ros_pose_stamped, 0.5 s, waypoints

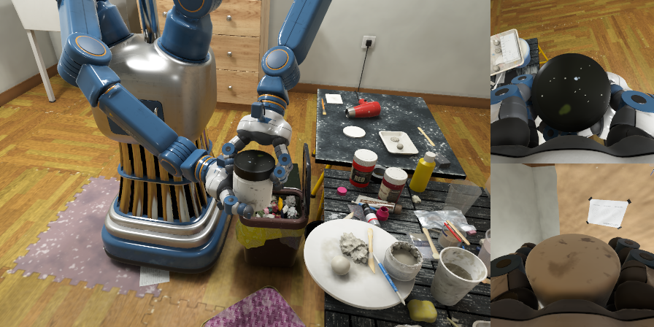R 488 421 340, 41 91 0, -91 41 0, 88, tips 0 -55 117, 15 56 118, -15 56 118. L 473 407 388, 75 -12 -65, -15 -99 0, 69, tips 0 46 116, 15 -46 117, -16 -45 117. Camera 984 480 777, -80 -14 -59, -18 98 1
right_pose: {position: {x: 0.4877, y: 0.4208, z: 0.3401}, orientation: {x: -0.383, y: 0.594, z: 0.386, w: 0.593}}
right_gripper: {position: 0.0884}
right_thumb: {thumb_x: 0.0000, thumb_y: -0.0552, thumb_z: 0.1169}
right_index: {index_x: 0.0153, index_y: 0.0557, index_z: 0.1180}
right_middle: {middle_x: -0.0153, middle_y: 0.0557, middle_z: 0.1180}
left_pose: {position: {x: 0.4732, y: 0.4069, z: 0.3883}, orientation: {x: 0.905, y: -0.071, z: 0.418, w: 0.031}}
left_gripper: {position: 0.0692}
left_thumb: {thumb_x: 0.0000, thumb_y: 0.0461, thumb_z: 0.1157}
left_index: {index_x: 0.0154, index_y: -0.0460, index_z: 0.1174}
left_middle: {middle_x: -0.0156, middle_y: -0.0453, middle_z: 0.1172}

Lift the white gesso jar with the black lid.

right_pose: {position: {x: 0.4877, y: 0.4203, z: 0.3401}, orientation: {x: -0.383, y: 0.594, z: 0.386, w: 0.593}}
right_gripper: {position: 0.0818}
right_thumb: {thumb_x: 0.0000, thumb_y: -0.0525, thumb_z: 0.1162}
right_index: {index_x: 0.0153, index_y: 0.0507, index_z: 0.1173}
right_middle: {middle_x: -0.0153, middle_y: 0.0507, middle_z: 0.1174}
left_pose: {position: {x: 0.4728, y: 0.4065, z: 0.3892}, orientation: {x: 0.905, y: -0.071, z: 0.419, w: 0.032}}
left_gripper: {position: 0.0544}
left_thumb: {thumb_x: 0.0000, thumb_y: 0.0214, thumb_z: 0.1088}
left_index: {index_x: 0.0052, index_y: -0.0238, index_z: 0.1123}
left_middle: {middle_x: -0.0040, middle_y: -0.0243, middle_z: 0.1122}
